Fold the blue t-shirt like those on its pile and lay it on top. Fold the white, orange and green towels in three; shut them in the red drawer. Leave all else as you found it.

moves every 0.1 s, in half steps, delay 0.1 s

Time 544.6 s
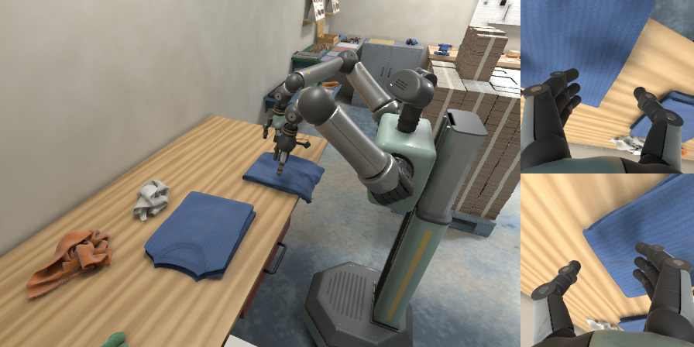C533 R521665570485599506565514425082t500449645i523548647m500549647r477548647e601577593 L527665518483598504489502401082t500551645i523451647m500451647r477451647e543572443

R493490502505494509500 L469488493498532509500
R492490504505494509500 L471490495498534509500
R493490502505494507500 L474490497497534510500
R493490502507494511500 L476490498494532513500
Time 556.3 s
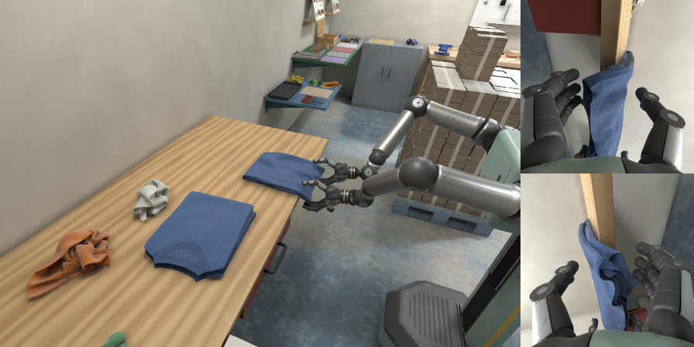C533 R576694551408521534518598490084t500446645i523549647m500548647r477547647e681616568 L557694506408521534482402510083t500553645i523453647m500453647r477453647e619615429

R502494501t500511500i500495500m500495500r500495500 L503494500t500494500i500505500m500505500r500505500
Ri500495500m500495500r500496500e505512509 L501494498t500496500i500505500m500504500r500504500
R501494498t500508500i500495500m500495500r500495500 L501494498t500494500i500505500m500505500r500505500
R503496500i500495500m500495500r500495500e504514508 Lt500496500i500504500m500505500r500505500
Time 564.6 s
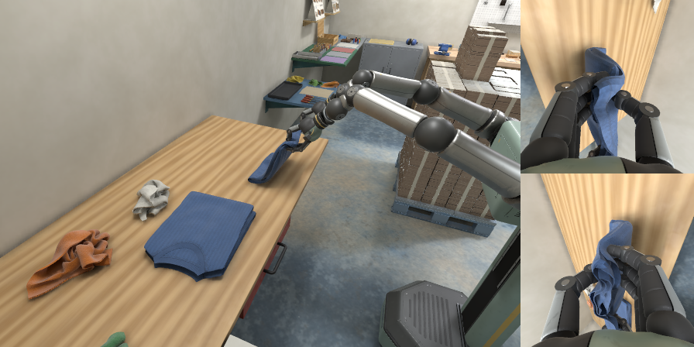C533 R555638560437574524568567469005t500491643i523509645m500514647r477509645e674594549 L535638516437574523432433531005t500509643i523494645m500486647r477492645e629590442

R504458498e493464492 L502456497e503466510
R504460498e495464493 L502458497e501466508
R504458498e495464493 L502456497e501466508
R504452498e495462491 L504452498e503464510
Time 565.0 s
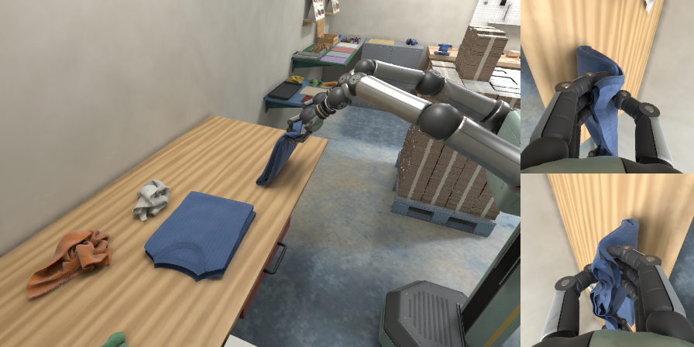C533 R554629560437574524568567469005t500491643i523509645m500514647r477509645e674584549 L535629516437574523432433531005t500509643i523494645m500486647r477492645e629580442

R506452499e495462491 L505454497e503464510
R506454499e495462491 L505456497e503466510
R506460499e495466493 L504460498e500468510
R504460498e493466492 L504458498e501468511
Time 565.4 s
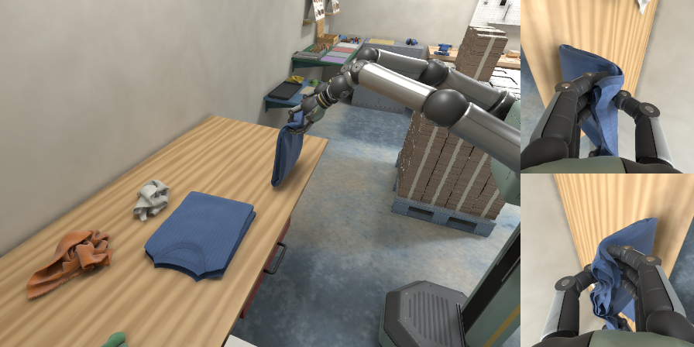C533 R555619560437574524568567469005t500491643i523509645m500514647r477509645e674574549 L535619516437574523432433531005t500509643i523494645m500486647r477492645e629570442

R504458498e495464491 L502456497e501466511
R504454498e495464491 L504456498e503466510
R504456498e493464492 L504456498e503464510
R506458499e495462493 L505456497e501464508
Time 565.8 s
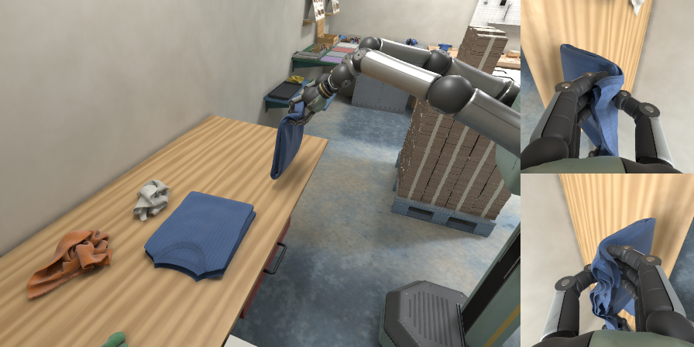C533 R554610560437574524568567469005t500491643i523509645m500514647r477509645e674565549 L535610516437574523432433531005t500509643i523494645m500486647r477492645e629561442

R506462499e494464495 L505462497e499468507
R504472498e495474496 L504474495e498476509
R504484498e495488493 L504484498e500490510
Le501504511
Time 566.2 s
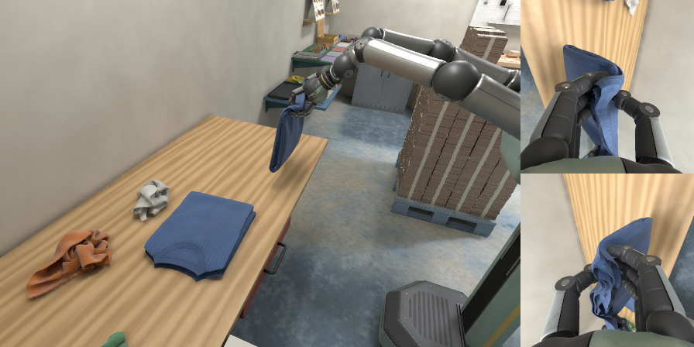C533 R555603560437574524568567469005t500491643i523509645m500514647r477509645e674556550 L535602516437574523432433531005t500509643i523494645m500486647r477492645e629552441

hold
hold
hold
hold
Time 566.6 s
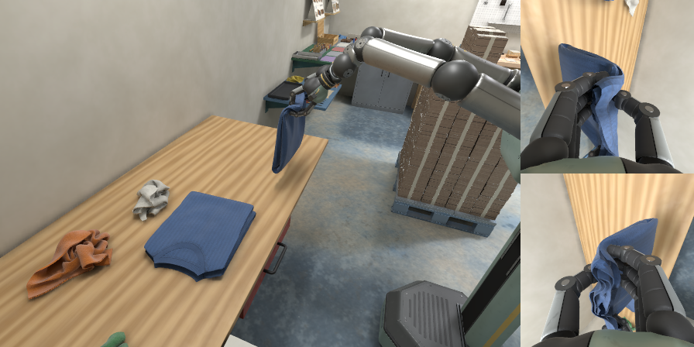C533 R554603560438574524568567469005t500491643i523509645m500514647r477509645e674556550 L535602516437574523432433531005t500509643i523494645m500486647r477492645e628552442

hold
hold
hold
hold
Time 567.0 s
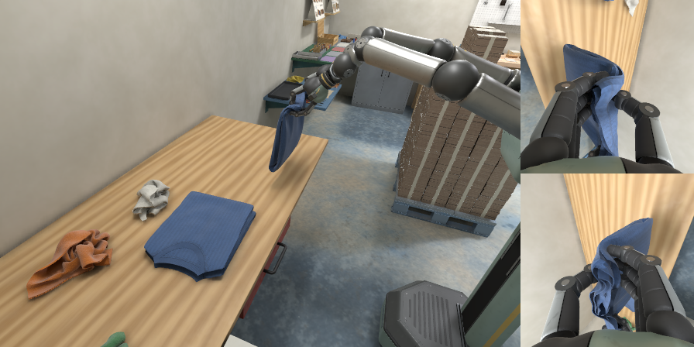C533 R554602560438574524568567469005t500491643i523509645m500514647r477509645e674556550 L535602516437574523432433531005t500509643i523494645m500486647r477492645e628552441

hold
hold
hold
hold
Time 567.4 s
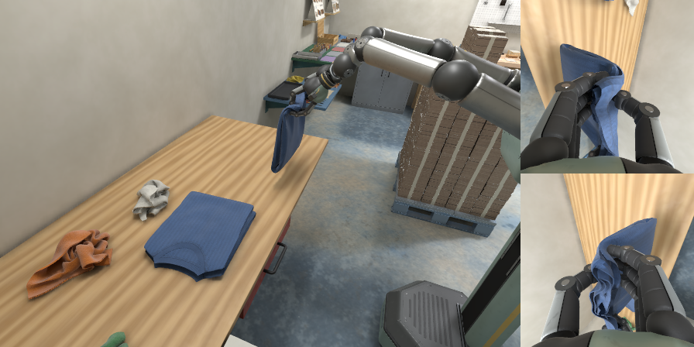C533 R554602560438574524568567469005t500491643i523509645m500514647r477509645e674556550 L535602516437574523432433531005t500509643i523494645m500486647r477492645e628552441

hold
hold
hold
hold
hold
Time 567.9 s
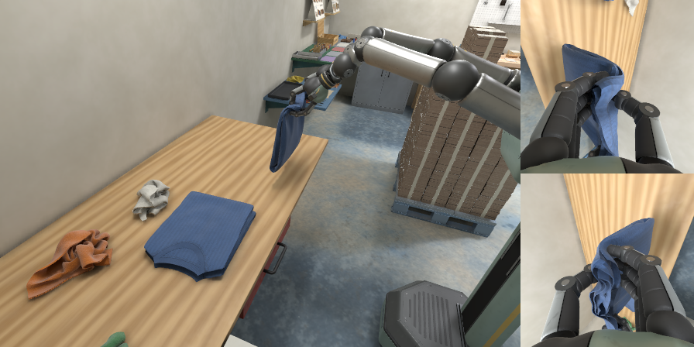C533 R554602560438574524568567469005t500491643i523509645m500514647r477509645e674556550 L535602516437574523432433531005t500509643i523494645m500486647r477492645e628552441

hold
hold
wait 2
R507498498 L505498497
B501500500
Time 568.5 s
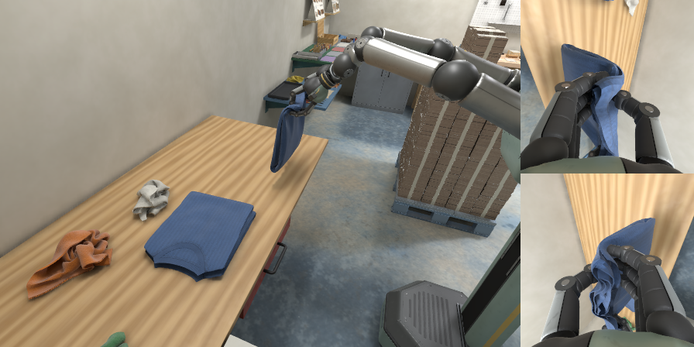C533 R555602560438574524568567469005t500491643i523509645m500514647r477509645e674556550 L535602516437574523432433531005t500509643i523494645m500486647r477492645e628552441

R508498499 L508498496 B502500500
R510498497 L508498496 B503500500
R511500499 L510498497 B503500501
R512498497 L512498497500502500500 B504500501
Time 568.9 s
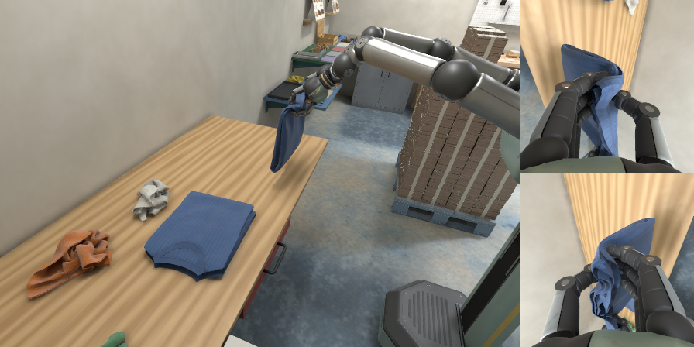C533 R555602560437574524568567469005t500491643i523509645m500514647r477509645e674555551 L535602516437574523432433530005t500509643i523494645m500486647r477492645e628551441

R514498496 L514498496 B505500501
R517496495 L513498493 B505500501
R518498497 L515498494 B506500501
R518498497 L518498497 B507500501
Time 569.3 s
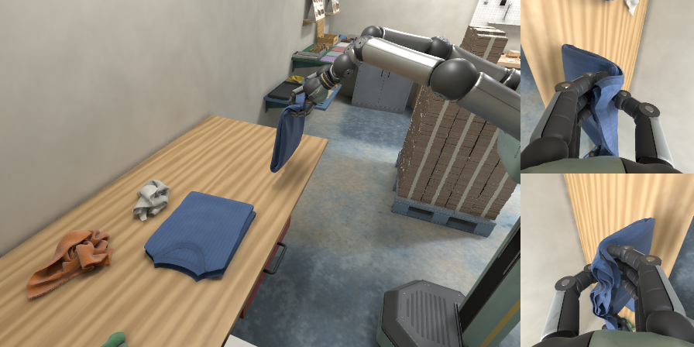C533 R555602560437574523568567469005t500491643i523509645m500514647r477509645e673555555 L535603515437574523432433531005t500509643i523494645m500486647r477492645e625550439

R520498498 L518496497 B508500501
R520500498 L517498495 B508500501
R521498496 L519498495 B508500501
R522496495500502500500 L522498495 B509501502
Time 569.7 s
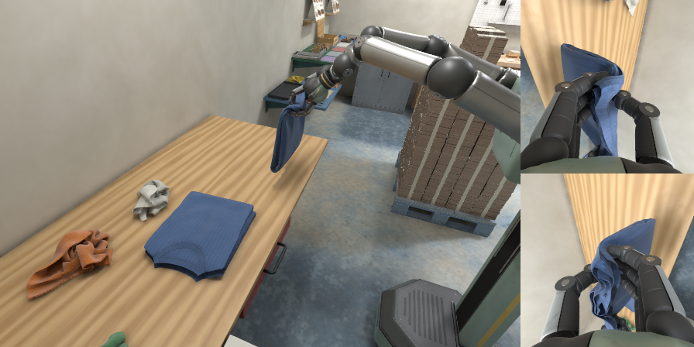C533 R555603561437574523568567470005t500491643i523509645m500514647r477509645e673554560 L535602516437574523432433531005t500509643i523494645m500486647r477492645e622549437

R525496494 L523498493500502500500 B510501502
R525496494 L523498493 B510500502
R525500494 L522498495 B510500501
R528498497 L527496496 B512500502
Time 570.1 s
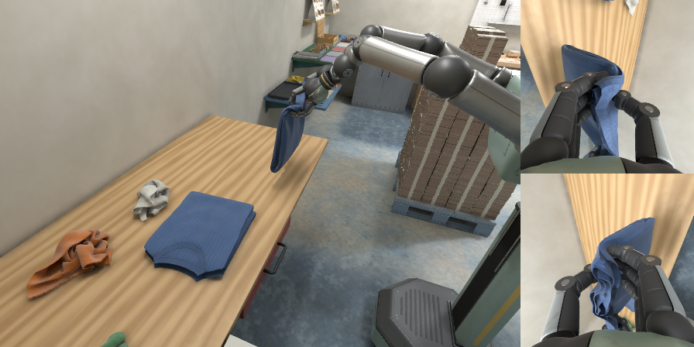C533 R555603560437574523568567469005t500491643i523509645m500514647r477509645e671553565 L535603515437574523433433531005t500509643i523494645m500486647r477492645e617548434

R529498495 L529496495 B512500502
R528500494500502500500 L528500494 B512500502
R531498494 L529500492501502498500 B513500502
R531496494 L529498492 B514500502
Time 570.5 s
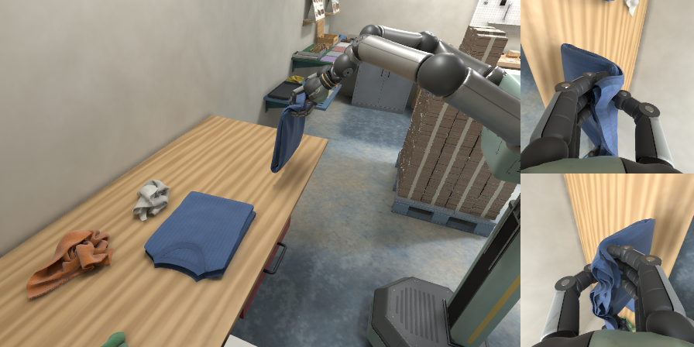C533 R555603560437574524568567469005t500491643i523509645m500514647r477509645e669553571 L536602516437574523432433531005t500509643i523494645m500486647r477492645e612546432

R531498494 L531498494 B514500502
R532498495 L529498495 B514501502
R535496495500502500500 L531498494 B514501503
R533496493 L533496493500502500500 B515500503
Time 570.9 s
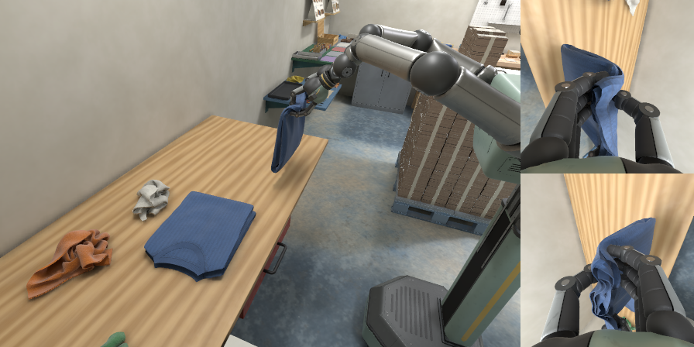C533 R555603560437574523568567470005t500491643i523509645m500514647r477509645e666553577 L535602516437574524432433530005t500509643i523494645m500486647r477492645e607545430

R533498491 L533496491e505488494 B515500502
R536498493 L533498493e505490494 B516500502
R537498496 L535500495 B516500503
R536498493500502500500 L536498493 B517500503
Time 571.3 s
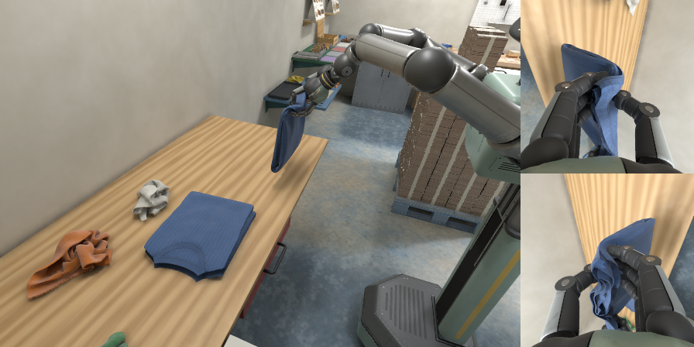C533 R555602560437574523568567470005t500491643i523509645m500514647r477509645e662552583 L536602516437574524432433530005t500509643i523494645m500486647r477492645e601543428

R536500493 L533498493500502500500 B516501502
R537498492 L535498492 B517501502
R539496493 L536498490 B517500503
R537496492500502500500 L536498493 B517500503
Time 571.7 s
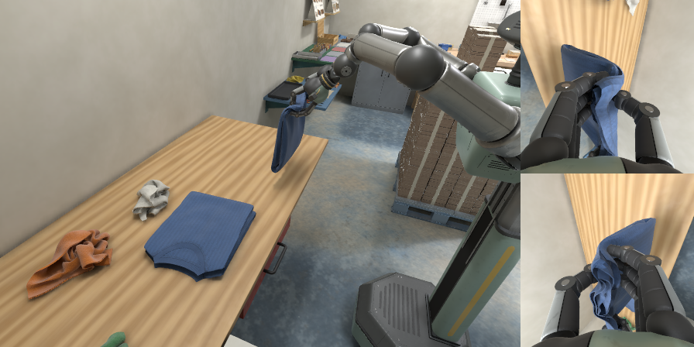C533 R555603560437574523568567470005t500491643i523509645m500514647r477509645e658552588 L536602516437574524432433531005t500509643i523494645m500486647r477492645e595541427

R538498494 L536498493498502499500 B517500503
R538498494e512492507 L536496493 B517500503
R539498493 L537496492 B517500503
R539498493500502500500 L536498493 B517501503
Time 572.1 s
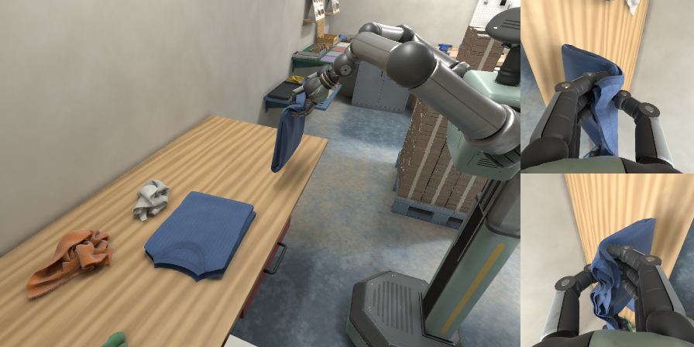C533 R555602561437574523568567470005t500491643i523509645m500514647r477509645e653551593 L536602516438574523432433531005t500509643i523494645m500486647r477492645e589540427

R537498492 L536500493500502500500 B518501503
R537498492 L536498490 B518500503
R536498493 L535498492 B517500503
R539498493500502500500 L538498494 B517501503
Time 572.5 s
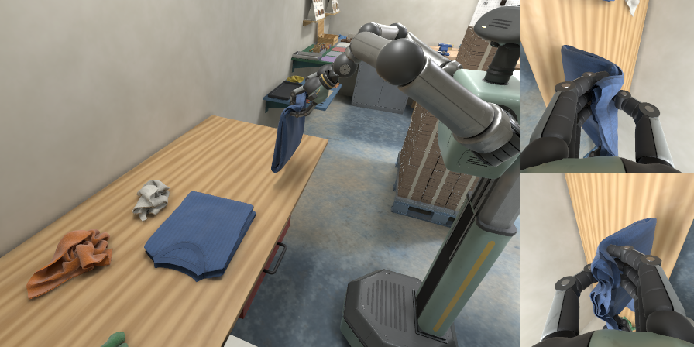C533 R555603560437574523568567470005t500491643i523509645m500514647r477509645e648550598 L535602515437574523432433531005t500509643i523494645m500486647r477492645e583539427

R539496493 L538498494 B517501502
R537496492 L536498490500502500500 B517500502
R537498492 L535498492 B517500503
R537498492501502498500 L533498493 B517500503
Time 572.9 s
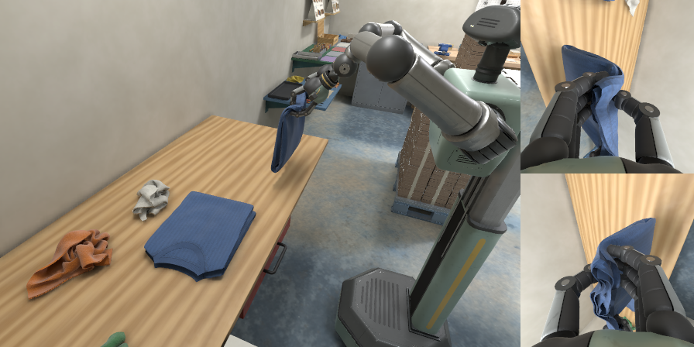C533 R555602560437574523567567469005t500491643i523509645m500514647r477509645e644548601 L536602516437574524432433531005t500509643i523494645m500486647r477492645e577537428

R533500493 L533500493 B516500503
R533498493 L535498492 B515500502
R536498493 L533496493500502500500e507490501 B515501502
R536496493500502500500 L533496493 B515501503
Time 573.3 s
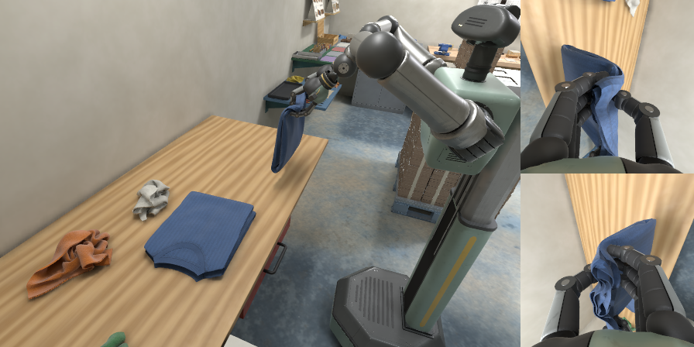C533 R555603561437574523568567470005t500491643i523509645m500514647r477509645e640544603 L536602516437574523432433531005t500509643i523494645m500486647r477492645e571536429

R532498492 L532498492 B515500503
R532498492 L530500491 B515500502
R532498495 L529500495 B515500502
R531498494500502500500 L529498495500502500500 B514500502
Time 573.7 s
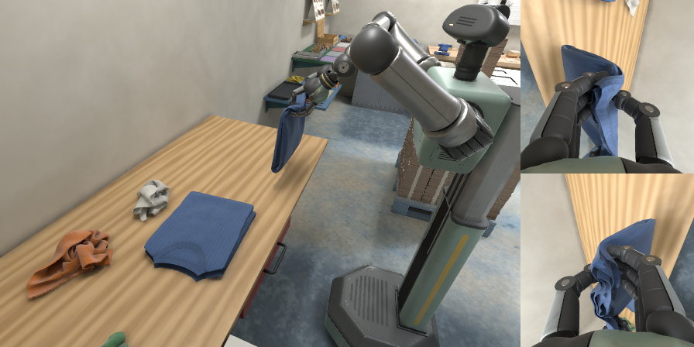C533 R555602560437574523568567470005t500491643i523509645m500514647r477509645e636540605 L536602516437574523432433530005t500509643i523494645m500486647r477492645e567534430

R531498494 L529498492 B514500502
R531498494 L527496491 B513501502
R528498494 L526498493 B512501502
R526498493 L525498494 B512500502
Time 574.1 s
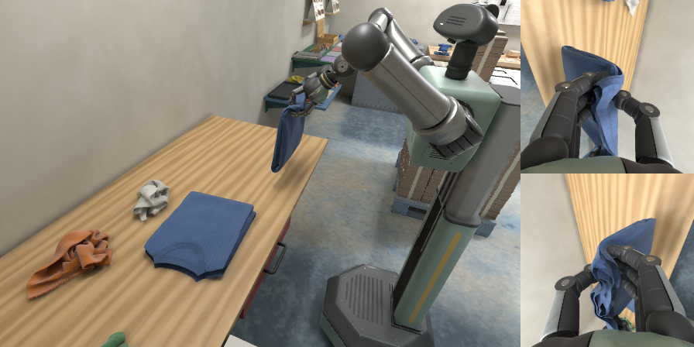C533 R555603561437574523568567470005t500491643i523509645m500514647r477509645e632537606 L535602516437574524432433531005t500509643i523494645m500486647r477492645e562532432

R526498493500502500500 L525498494 B512500502
R524498496 L524498496 B511500502
R522498495 L522498495500502500500 B510500502
R523498493 L521498493 B509500502
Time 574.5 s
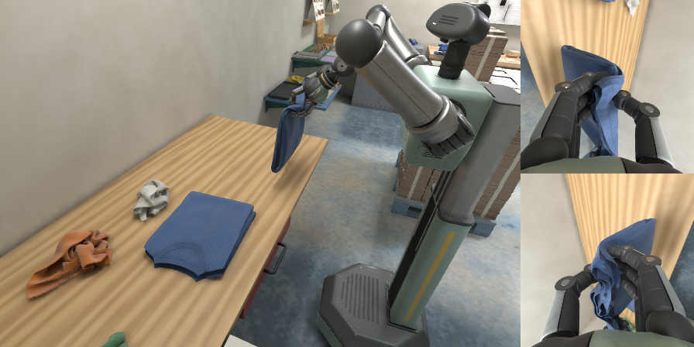C533 R555603561437574524568567469005t500491643i523509645m500514647r477509645e629534607 L535602516437574523432433531005t500509643i523494645m500486647r477492645e559531434

R522496495 L521498493 B509500501
R519498495 L519498495e507490503 B509500501
R518498497 L518498497 B508500501
R517498495500502500500 L515500497 B507500501
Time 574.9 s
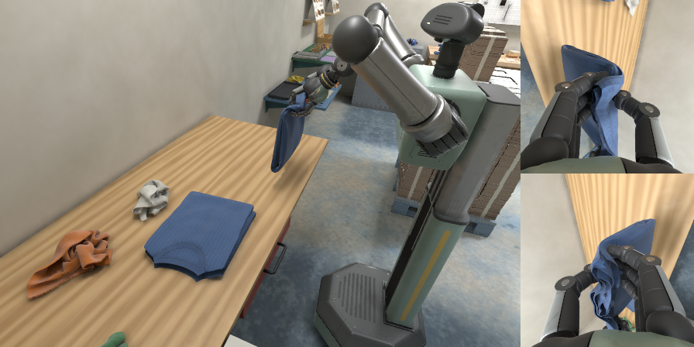C533 R555603561437574523568567470005t500491643i523509645m500514647r477509645e627533608 L535602516437574524432433531005t500509643i523494645m500486647r477492645e557529435

R517498495 L514498496 B506500501
R517498495 L515498494 B506500501
R514498496 L512498494 B505501501
R511498496 L511498496 B504501501
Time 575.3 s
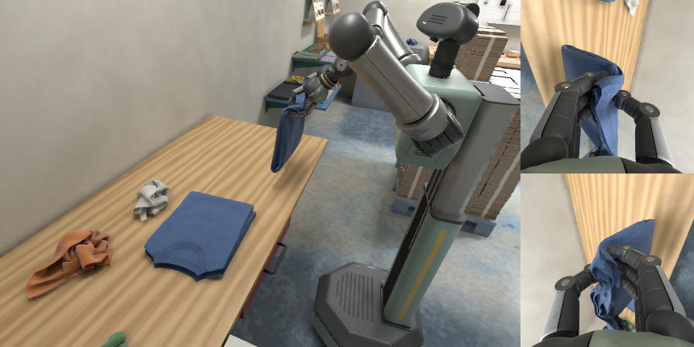C533 R555603561437574524568567469005t500491643i523509645m500514647r477509645e625531608 L536602516437574523432433531005t500509643i523494645m500486647r477492645e555528436

R508498496 L508498496 B504500501
R508496496 L508498496 B503499501
L507498498e504496498 B503500500
R506498499
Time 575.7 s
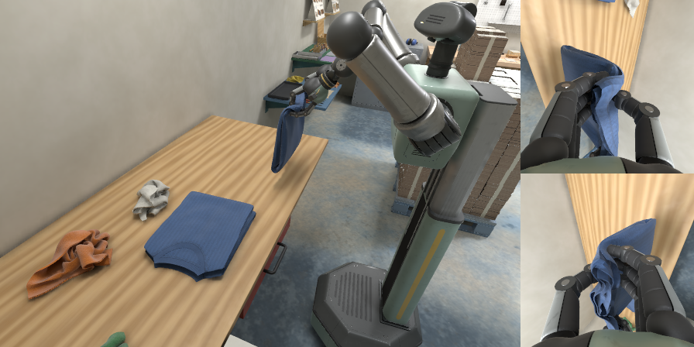C533 R555602560437574523568567469005t500491643i523509645m500514647r477509645e624530608 L535602516437574523432433530005t500509643i523494645m500486647r477492645e554527437

L505498497500502500500
hold
hold
hold
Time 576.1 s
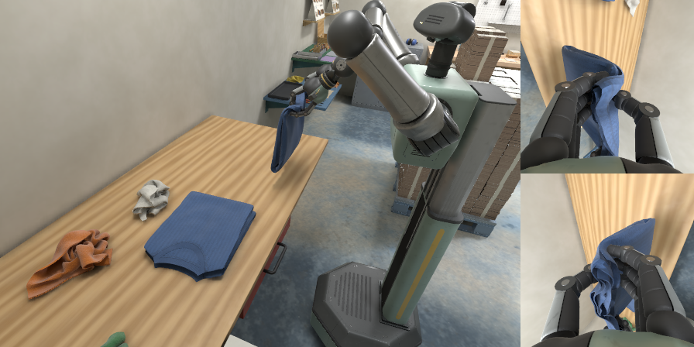C533 R555602561437574523568567469005t500491643i523509645m500514647r477509645e624530608 L536602516438574524432433531005t500509643i523494645m500486647r477492645e554527436

hold
hold
hold
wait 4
R492500491498496499500e503498500 L499500492500494500500
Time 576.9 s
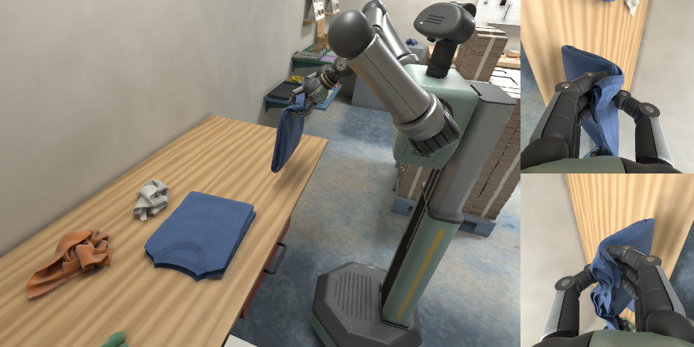C533 R555602561437574523568567469005t500491643i523509645m500514647r477509645e624530608 L536602516438575524432433531005t500509643i523494645m500486647r477492645e554527436

R481502485497490500500e508494499 L494500482497490500500e511488506
R475500483497490500500e507490495 L489500478497490500500e514484498
R474498482498490499500e503488490 L487500477498490499500e513486493
R472500478497490498500e500486487 L486502473497490498500e516484490
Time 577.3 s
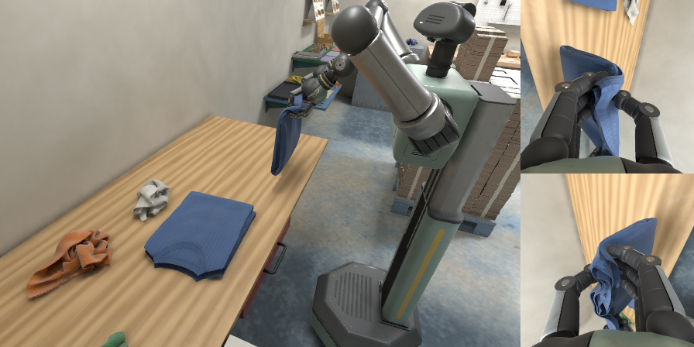C533 R550603558437575518570566472005t500491643i523509645m500514647r477509645e625529607 L533603512436575518430434528005t500509643i523494645m500486647r477492645e556525437

R469498475497490498500e497488488 L482500471497490498500e519480489
R464500474497488498500e488498490 L482498468497488498500e521480486
R460500473497486498500 L481500467497486498500e523480487
R458500472497486498500 L478500467497486498500e523480490
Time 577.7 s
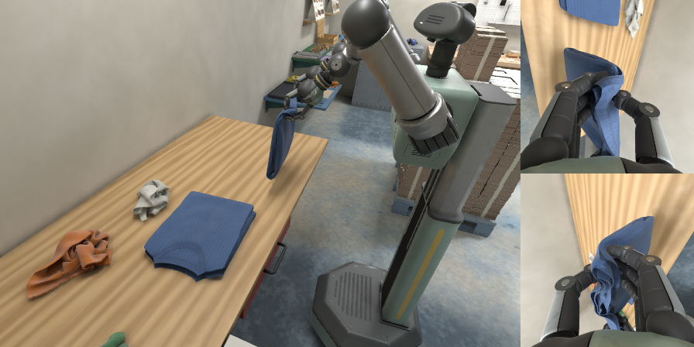C533 R542603553437577511574564477005t500491643i523509645m500514647r477509645e624526604 L529603506437577511427436523005t500509643i523494645m500486647r477492645e560520434

R457500471497486498500 L476500466497486498500e520480491
R455500469497486498500e464522500 L477500464497486495500e520482491
R455500467495486496500 L476500463497486495500e521484493
R452500464495484496500 L473500460497484498500e519486495
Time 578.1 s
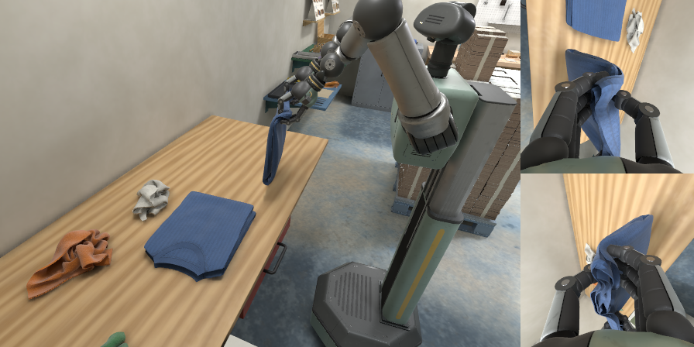C533 R532604546438579503577561484005t500491643i523509645m500514647r477509645e618529603 L523604499438579502423439516005t500509643i523494645m500486647r477493645e566516432

R449500464497484498500 L474500462497484498500e507494495
R449500464497484498500 L474500462498484496500e496502492
R448500463497484495500 L473500460497484495500
R447500460497484495500 L473502460497484495500
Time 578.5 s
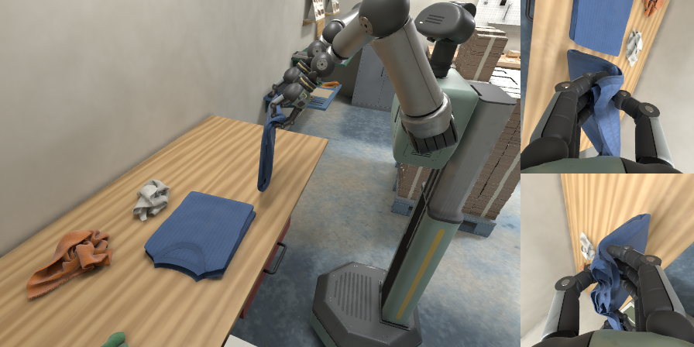C533 R520604538441581493581558492005t500491643i523508645m500514647r477509645e610532600 L517604490441580494419441508005t500509643i523494645m500486647r477493645e568514430

R447500460497484498500 L472502462498484496500
R448500463498484496500 L473500460498482496500
R447500460498484496500 L473500460498482496500
R447500460498484496500 L472500462498484496500
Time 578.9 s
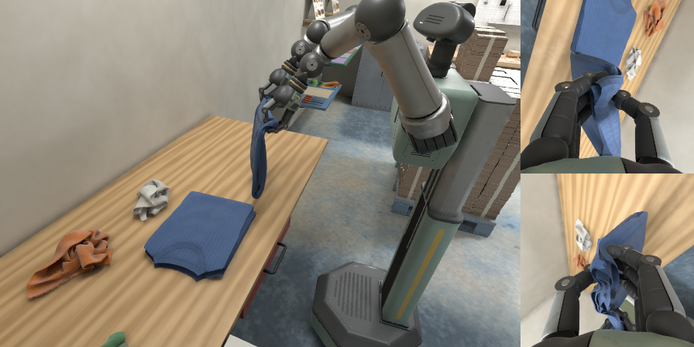C533 R507605530446583485584555501005t500491643i523508645m500514647r477509645e601534594 L510605482446583485417445498005t500509643i523494645m500486648r477493645e566516428

R447500460498484496500 L472500465498484496500
R449500462498484496500 L473500466498484496500
R450500463498484496500 L473500466499484494500i500504499e493508499
R450500463498484496500 L475500467499484494500
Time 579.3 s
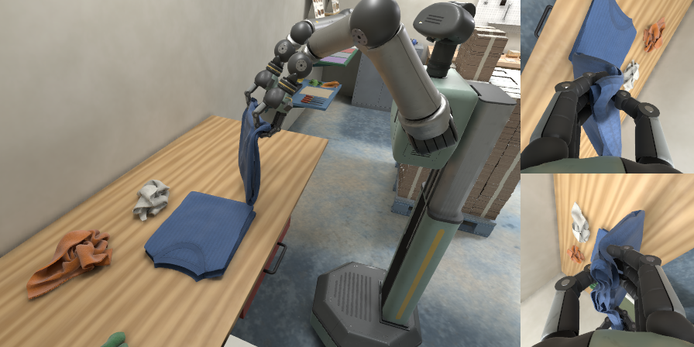C533 R495606521452585478585551511005t500491643i523508645m500514647r477509645e592537584 L504606473451584478415448489005t500509643i523494645m500486648r477493645e563518426

R452500464500486497500 L477498468500486497500
R455498464500486497500 L477498468500486497500
R458500466500486497500 L477500471500486497500i500504498
R459500468500488497500 L479500475500486497500
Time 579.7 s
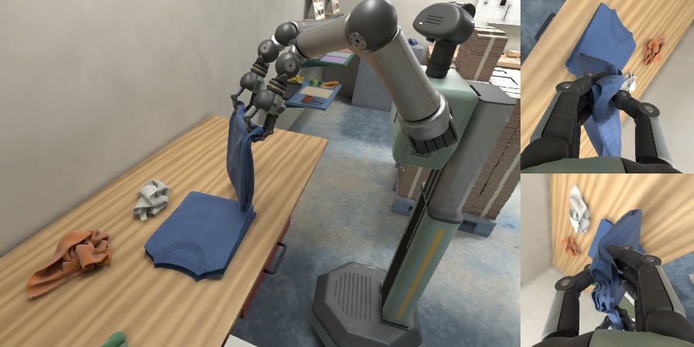C533 R484606512458586472585549521005t500491643i523508645m500514647r477509645e584541571 L498606466457586472415451479005t500509643i523494645m500486648r477493645e562520425

R461500472501490496500 L480500477501488496500
R464500471500490497500 L482500478500490497500
R467498474500490497500 L483500479500490497500
R472498478501490498500 L487498482500490497500
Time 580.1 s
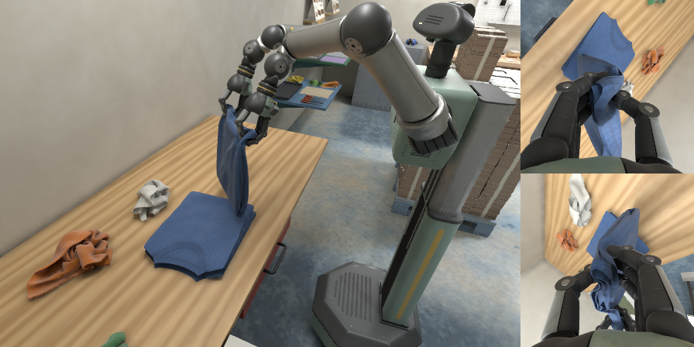C533 R475607506463588469584546528005t500491643i523508645m500514647r477509645e578545555 L493607461462587469416454472005t500509643i523494645m500486648r477493645e560522425

R473498479500492500500e485536429 L487498484501490498500
R477500484498494499500e486544435 L488498486501492498500
R484498488500496500500e488546444 L492498488500494500500
R495496491e492534465
